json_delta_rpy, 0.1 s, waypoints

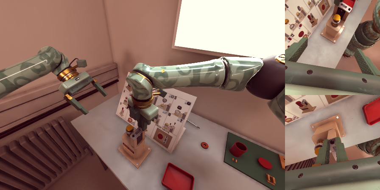R 445 13 191, 0 0 -100, -71 -71 0, 15. L 505 209 261, -19 -62 -76, -96 29 0, 110. Base. Camera 172 3 543, 81 3 -59, 3 -100 0

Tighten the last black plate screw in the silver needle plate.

{"right": {"position": {"x": 0.3, "y": 0.8, "z": -0.5}, "rotation": {"roll": 0.0, "pitch": 0.0, "yaw": 1.4}}, "left": {"position": {"x": -0.6, "y": 0.1, "z": -0.6}, "rotation": {"roll": 0.6, "pitch": 0.2, "yaw": 0.7}}, "base": {"forward": -0.2, "left": 0.1, "turn_left": 0.0}}
